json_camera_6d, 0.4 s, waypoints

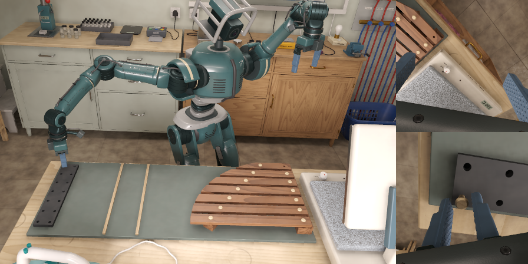R -549 122 1414, -5 84 55, 39 52 -76, 25. L 416 -256 1343, -5 84 54, 81 -29 52, 110. Base. Camera 952, 5 -83 -55
{"right": {"position": [-0.549, 0.122, 1.414], "rotation": [0.920, -0.171, 0.352, 0.387, 0.522, -0.760], "gripper": 0.025}, "left": {"position": [0.416, -0.256, 1.343], "rotation": [-0.588, -0.465, 0.662, 0.807, -0.288, 0.516], "gripper": 0.110}, "base": [0.000, 0.000, 0.000]}

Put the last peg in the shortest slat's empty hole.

{"right": {"position": [-0.549, 0.122, 1.414], "rotation": [0.920, -0.171, 0.352, 0.387, 0.522, -0.760], "gripper": 0.002}, "left": {"position": [0.416, -0.256, 1.343], "rotation": [-0.588, -0.469, 0.659, 0.807, -0.288, 0.515], "gripper": 0.110}, "base": [0.000, 0.000, 0.000]}
